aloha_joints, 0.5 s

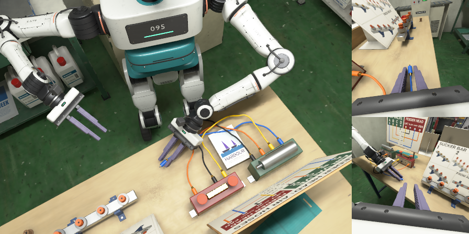R joints 109 109 -108 136 -72 41 -27, 402 -266 196, 59 59 -55, 71 -71 0, 24. L joints 73 30 -104 106 -152 27 52, 489 -74 17, 42 -69 -59, -85 -52 0, 23. Torso joints 386. Base. Camera 840 -25 1136, -42 2 -91, 20 98 -7
[1.277, 0.526, -1.819, 1.843, -2.661, 0.479, 0.900, 0.18, 1.906, 1.898, -1.893, 2.368, -1.256, 0.713, -0.471, 0.19, 0.386, 0.000, 0.000, 0.000]

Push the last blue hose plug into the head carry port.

[1.280, 0.525, -1.818, 1.844, -2.657, 0.480, 0.898, 0.00, 1.906, 1.898, -1.893, 2.367, -1.256, 0.713, -0.470, 0.19, 0.386, 0.000, 0.000, 0.000]
